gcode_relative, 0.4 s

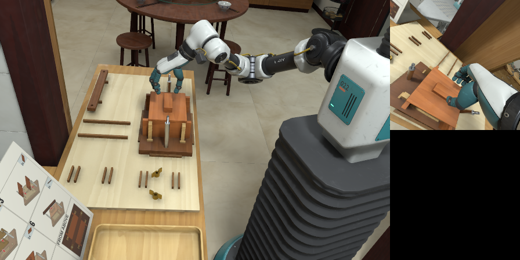R 440 -379 182, -1 -3 -100, 98 -22 -1, 44, tips 15 17 124, 21 77 126, 4 76 125, -13 77 122, -27 79 109. Base. Camera 722 512 777, -32 -71 -63, -94 33 10

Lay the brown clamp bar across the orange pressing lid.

G91 G1 X-1.0 Y-1.5 Z0.3 A0.0 B0.0 C0.0 S43.8
M100 (base) -26.0 -49.7 6.0
